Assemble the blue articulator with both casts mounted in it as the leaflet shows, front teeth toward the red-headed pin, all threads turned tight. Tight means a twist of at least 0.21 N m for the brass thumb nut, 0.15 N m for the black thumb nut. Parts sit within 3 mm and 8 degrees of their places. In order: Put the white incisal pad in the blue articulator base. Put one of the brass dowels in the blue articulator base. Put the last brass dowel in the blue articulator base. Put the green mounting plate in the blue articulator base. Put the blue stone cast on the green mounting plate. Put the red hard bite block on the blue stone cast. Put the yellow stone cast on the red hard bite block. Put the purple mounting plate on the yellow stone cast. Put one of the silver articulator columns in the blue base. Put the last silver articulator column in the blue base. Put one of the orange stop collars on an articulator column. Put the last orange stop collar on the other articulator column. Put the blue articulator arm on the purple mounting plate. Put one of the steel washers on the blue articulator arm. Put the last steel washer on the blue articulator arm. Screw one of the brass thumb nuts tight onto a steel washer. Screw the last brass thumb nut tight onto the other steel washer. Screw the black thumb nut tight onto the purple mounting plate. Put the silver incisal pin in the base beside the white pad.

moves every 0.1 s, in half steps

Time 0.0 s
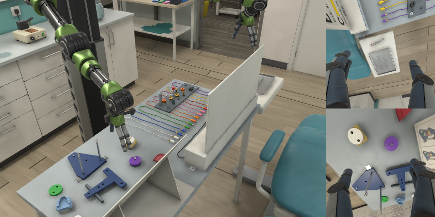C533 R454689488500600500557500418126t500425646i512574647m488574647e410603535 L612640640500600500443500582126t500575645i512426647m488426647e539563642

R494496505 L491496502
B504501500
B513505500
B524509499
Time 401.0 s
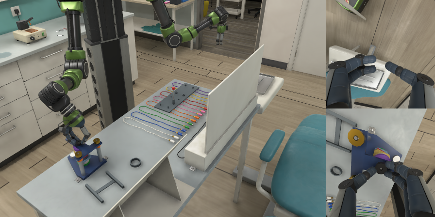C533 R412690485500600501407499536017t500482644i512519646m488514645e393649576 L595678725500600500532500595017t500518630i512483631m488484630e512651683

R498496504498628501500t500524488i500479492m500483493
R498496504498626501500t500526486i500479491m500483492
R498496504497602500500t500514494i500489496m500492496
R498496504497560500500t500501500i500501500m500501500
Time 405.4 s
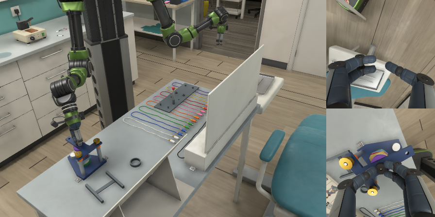C533 R411690484501600499451501587015t500483643i512516645m488514645e394652584 L595678725500600499532501595017t500518630i512483631m488484630e512651683

R498500504501516502500
R498502504501516502500t500526487m500474487
R498504504503516500500i500479490m500476488
R498504504503514500500
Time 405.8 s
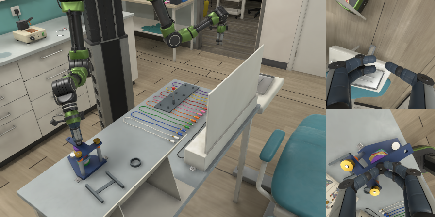C533 R411689484501600499458502591010t500487641i512515645m488514646e394652585 L595678725500600499532501595017t500518630i512483631m488484630e512650683

R498504504503514500500
R498504504501514502500
R498504504501512502500
hold
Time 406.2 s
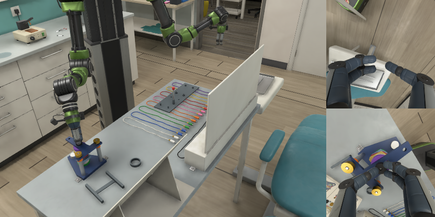C533 R411689484501600498464502593010t500487641i512514645m488514646e395652585 L595678725500600499532501595017t500518630i512483631m488484630e512650683

hold
hold
R498500501500500500500
hold
hold
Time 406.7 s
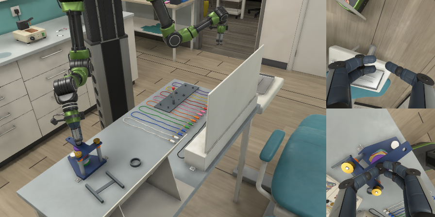C533 R411689484501600498464503593010t500487641i512514645m488514646e395652586 L595678725500600499532501595017t500518630i512483631m488484630e512651683

hold
R498500501500500500500
hold
hold
hold
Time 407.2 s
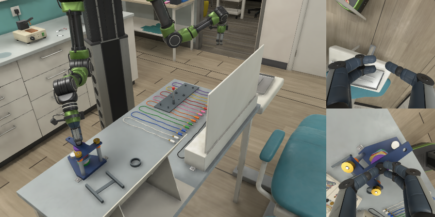C533 R411689484501600497463503593010t500487641i512514645m488514646e394652586 L595678725500600499532501595017t500518630i512483631m488484630e512650683

R498502501503506500500
R500504503504508502500t500516493i500486494m500484493
R500506503t500501501i500499499m500499499
R500506503504504502500t500490504i500509501m500509501
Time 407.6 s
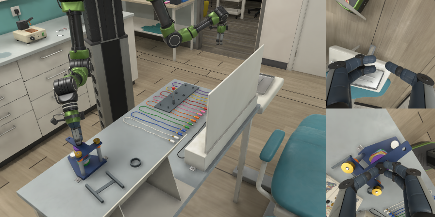C533 R411689484501600498465502594012t500486642i512515645m488515646e395652586 L595678726500600499532501595017t500518630i512483631m488484630e512650683

Rt500487504i500510501m500511501
R498508501503504500500t500485505i500510502m500511501
R498508501503502500500t500484504i500505501m500505500
Rt500488503i500501500
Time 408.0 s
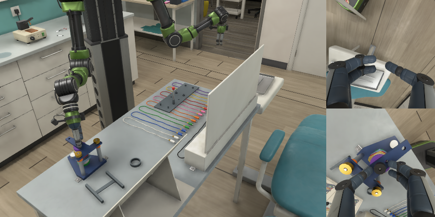C533 R411690485500600499467501594034t500474646i512525647m488525647e395652585 L595679726500600499532501595017t500518630i512483631m488484630e512651683

Rt500499500
Rt500504499
hold
hold
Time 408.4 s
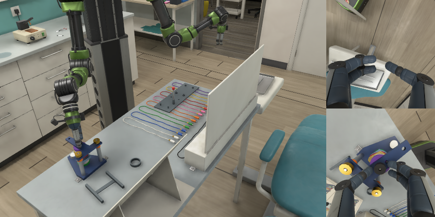C533 R411690485500600500466500594033t500474646i512524646m488524646e395652585 L595678726500600499532501595017t500518630i512483631m488484630e512651683

hold
hold
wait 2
R497502500
hold
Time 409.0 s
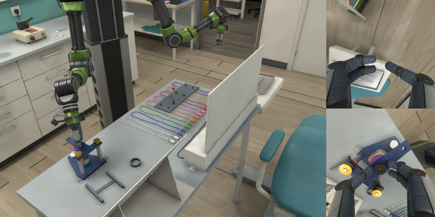C533 R411690484500600500466500594033t500474645i512524646m488524646e395652585 L595678725500600499532501595017t500518630i512483631m488484630e512650683

hold
hold
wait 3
R501482504500498500500
R506468510500496500500t500504500i500497500m500497500
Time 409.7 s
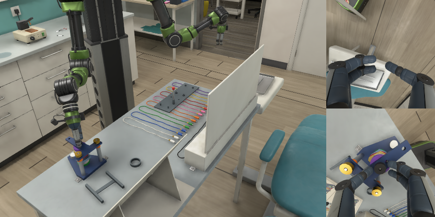C533 R412689485500600500466500594033t500474645i512524646m488524646e395652585 L595678725500600499532501595017t500518630i512483631m488484630e512651683

R517460525500492500500t500505500i500496500m500496500
R532464543500488500500i500496500m500496500
R553472570500482500500t500504499
R571482592500476500500t500513495i500490497m500490497
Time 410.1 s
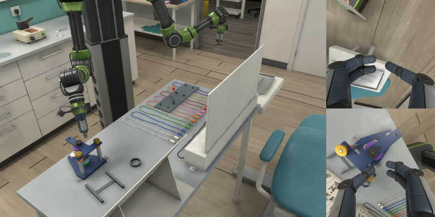C533 R419683493500600499458501591023t500480645i512520646m488520646e396653589 L595678725500600500532500595017t500518630i512483631m488484630e512651683

R585490607502470499500t500504499i500498500m500498500
R588494614503466500500t500509497i500493498m500493498
R591496617503462500500t500493503i500504502m500504502
R591496617503460500500
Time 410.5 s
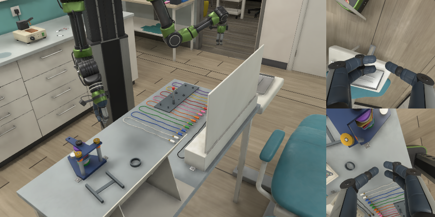C533 R436681514499600500439500579014t500485644i512516646m488516646e395655602 L595678726500600499532501595017t500518630i512483631m488484630e512651683

R592496616502460499500
R592496616502458499500
R591496617503456500500
R591496617503456500500
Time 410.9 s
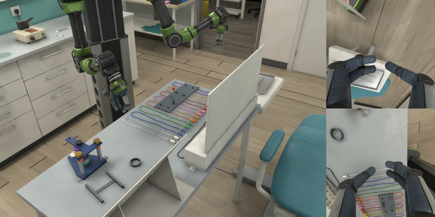C533 R453681535498600500421499561022t500480645i512519647m488519647e392656610 L595678726500600500532501595017t500518630i512483631m488484630e512651683

R592496616503456500500
R594496617503456500500
R594496617503454500500
R592496619502454499500
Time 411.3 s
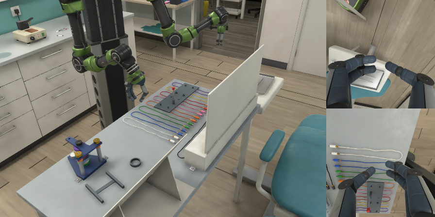C533 R468680553497600500408497540022t500480646i512519647m488519647e391656611 L595678725500600500532500595017t500518630i512483631m488484630e512650683

R594496617502456499500
R594496617502458499500
R594496617503460500500
R594494617503460500500
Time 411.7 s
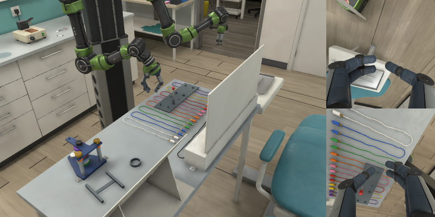C533 R488679577496600499401496511022t500480646i512519647m488519647e396656609 L595678726500600500532500595017t500518630i512483631m488484630e512651683

R594494617503462500500
R592496616502466499500
R585500607502470499500
R574508595502476499500
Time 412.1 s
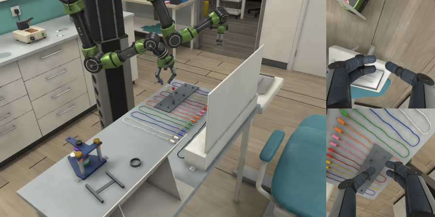C533 R504679597496600499401496490022t500480646i512519647m488519647e408654608 L595678726500600500532500595017t500518630i512483631m488484630e512651683

R556518571502482499500
R538530549502486499500
R519538525
R506540510502496499500
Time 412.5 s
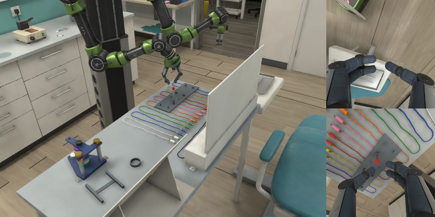C533 R511685606496600499402496482022t500480646i512519647m488519647e413653609 L595678726500600499532501595017t500518630i512483631m488484630e512651683

R500528503
hold
hold
hold
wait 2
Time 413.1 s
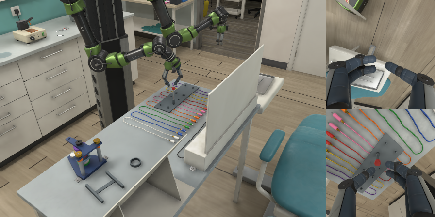C533 R511688606496600499402496482022t500480646i512519647m488519647e412653609 L595678726500600499532501595017t500518630i512483631m488484630e512651683

hold
R506510495500502500500
R513520491
R513530491500502500500
R507530496t500504500i500495500m500495500
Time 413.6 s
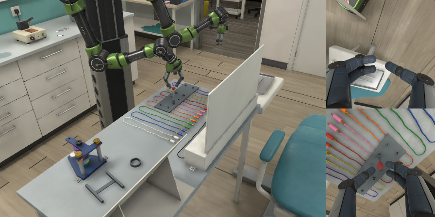C533 R513691605496600499402496482022t500480646i512519647m488519647e414653609 L595678726500600499532501595017t500518630i512483631m488484630e512651683

R500520500500502500500t500505500
Rt500505500i500494500m500494500
Rt500505500i500494500m500494500
Rt500505500i500495500m500494500
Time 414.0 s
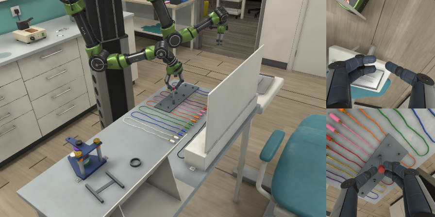C533 R514694604496600499401496483011t500485646i512513647m488514647e414653609 L595678726500600499532501595017t500518630i512483631m488484630e512651683

Rt500502499i500498499m500498499
R497500500t500506498i500495498m500496498
Rt500510495i500492496m500493496
R497496500t500512494i500490496m500491496
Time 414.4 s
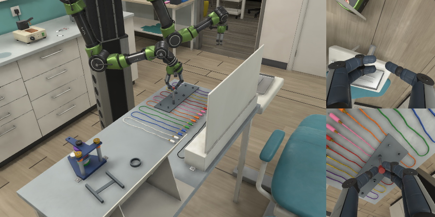C533 R514694604496600499401496483006t500488645i512511646m488511646e414653609 L595678725500600499532501595017t500518630i512483631m488484630e512651683

R498476501t500512495
R497454500t500510496m500491497
R496434498
R489426494
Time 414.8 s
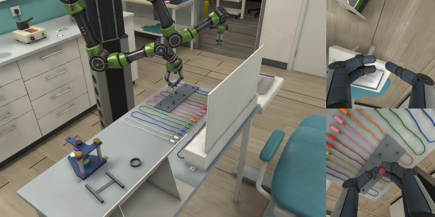C533 R513687604496600499401496483005t500489644i512510646m488510646e415653609 L595678726500600499532501595017t500518630i512483631m488484630e512651683

R475428480500504500500
R456436461500506500500
R431446436500510500500
R411456416500512500500
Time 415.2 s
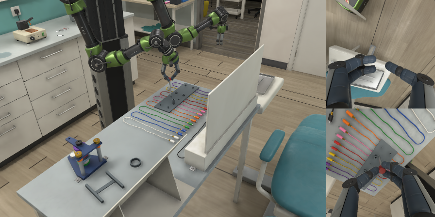C533 R507675598497600500401497487005t500489644i512510646m488510646e413653608 L595679726500600499532501595017t500518630i512483631m488484630e512651683

R396466402500514500500
R390474397500514500500
R387478394498516501500
R387480394500516503500
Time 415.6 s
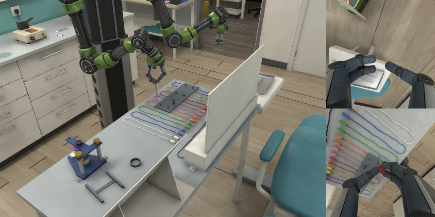C533 R488670580497600500400497496005t500489644i512510646m488510646e401655607 L595678725500600499532501595017t500518630i512483631m488484630e512651683

R389480393500518503500
R389480393498518501500
R387480391498518501500
R386480393498518501500
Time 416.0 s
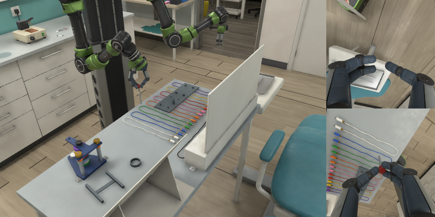C533 R468666561497600501400497507005t500489644i512510646m488510646e395656608 L595678726500600499532501595017t500518630i512483631m488484630e512651683

R386480393498518501500
R387480394498520501500
R387480391500520503500
R387480391500520503500
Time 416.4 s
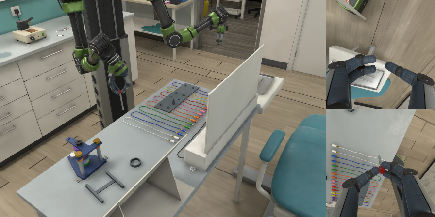C533 R448663541497600501402497519005t500489644i512510646m488510646e395655605 L595678726500600499532501595017t500518630i512483631m488484630e512650683

R386480393500518503500
R386480393498518501500
R384480391498518501500
R386480390498516501500
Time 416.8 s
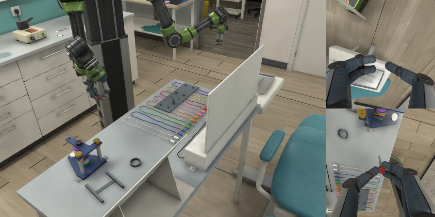C533 R428659522497600502405497530005t500489644i512510646m488510646e396654594 L595678725500600499532501595017t500518630i512483631m488484630e512650683

R387480391498516501500
R389480393498514501500
R396486402498512501500
R408494413498510501500
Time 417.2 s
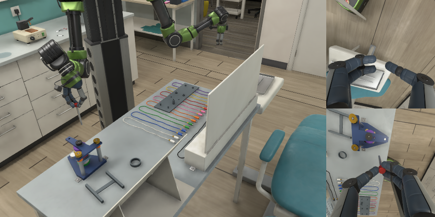C533 R408656503497600502408497538005t500489644i512510646m488510646e392650579 L595678725500600499532501595017t500518630i512483631m488484630e512650683

R431510436498508501500
R452522457498506501500
R473534478498504501500
R488538492
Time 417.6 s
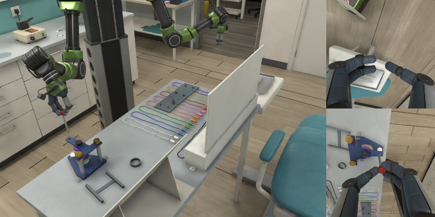C533 R398659493497600502409496542005t500489644i512510646m488510646e389648573 L595678725500600499532500595017t500518630i512483631m488484630e512650683

R496530498
hold
hold
hold
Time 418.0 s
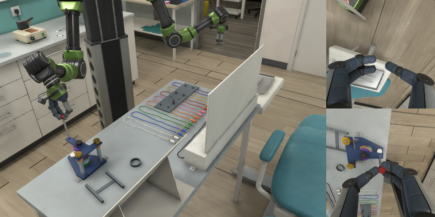C533 R398663493497600501410496542005t500489644i512510646m488510646e389649575 L595678725500600500532500595017t500518630i512483631m488484630e512650683

hold
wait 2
R501504502504500505500
R501510502507500508500
R503508500507500508500
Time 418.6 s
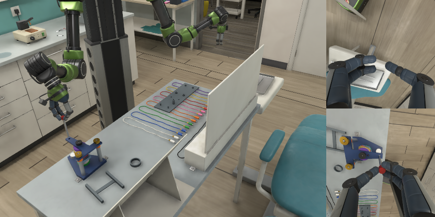C533 R398664493494600504410493542005t500489644i512510646m488510646e389648574 L595678725500600499532501595017t500518630i512483631m488484630e512650683

hold
hold
R497500503
hold
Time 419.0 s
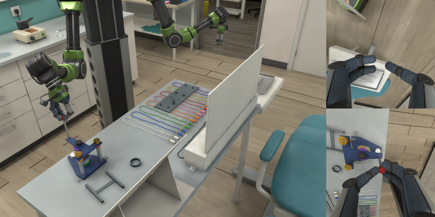C533 R398665493492600505410491542005t500489644i512510646m488510646e390648574 L595678725500600500532500595017t500518630i512483631m488484630e512650683

hold
hold
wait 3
R498502501
R498506501
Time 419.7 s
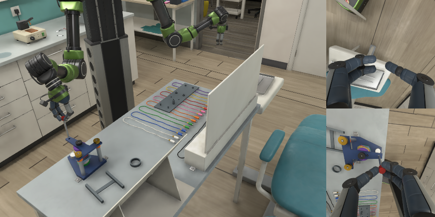C533 R398665493492600505410491542005t500489644i512510646m488510646e390648574 L595678725500600499532500595017t500518630i512483631m488484630e512650683

R500510503
R498508501
R498506501
hold
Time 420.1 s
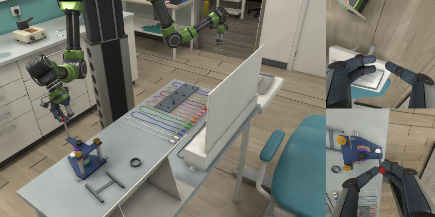C533 R398666493492600505410491542005t500489644i512510646m488510646e390648575 L595678725500600499532500595017t500518630i512483631m488484630e512650683

R498504501
R498506501
R498508501
R498508501
